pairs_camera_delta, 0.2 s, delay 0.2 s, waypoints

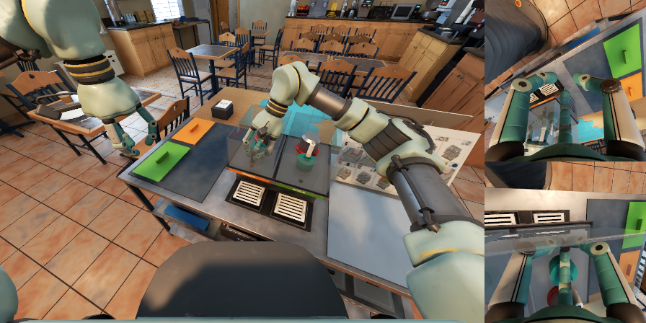R 37 -26 542, -36 75 55, -60 -64 48, 9, tips 0 -14 146, 11 5 146, -11 5 146. L -253 -42 390, 0 69 72, -93 -27 26, 30, tips 0 23 147, 20 -11 147, -20 -12 147. Base. Camera 616, 0 -69 -72

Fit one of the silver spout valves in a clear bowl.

R: position x=+0 y=+10 z=+10 rotation rx=-0.2 ry=-0.3 rz=+0.5 grip=-9 thumb thumb_x=-1 thumb_y=+11 thumb_z=-6 index index_x=-8 index_y=-8 index_z=-5 middle middle_x=+11 middle_y=-9 middle_z=-7 | L: position x=+0 y=+0 z=+0 grip=-1 thumb thumb_x=+0 thumb_y=+0 thumb_z=+0 index index_x=+0 index_y=+0 index_z=+0 middle middle_x=+0 middle_y=+0 middle_z=+0 | base forward=+0 left=-1 turn_left=+0.1
